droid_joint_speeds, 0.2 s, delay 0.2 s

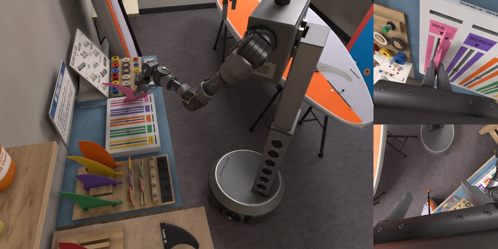R joints 139 18 -89 135 -63 43 -142, 302 -96 507, 0 0 -100, 0 100 0, 110. L joints 32 6 -21 72 8 -77 50, 690 239 92, 46 16 -88, -59 79 -17, 7. Torso joints 925. Base. Camera -126 1166 1105, 32 -60 -73, -89 -46 -1

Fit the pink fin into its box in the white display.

[0.00, -0.01, 0.00, 0.00, 0.00, 0.00, 0.01, 0.00, 0.25, -0.04, -0.33, -0.37, 0.07, -0.16, 0.05, 1.00, 0.000, 0.000, 0.000, 0.00]
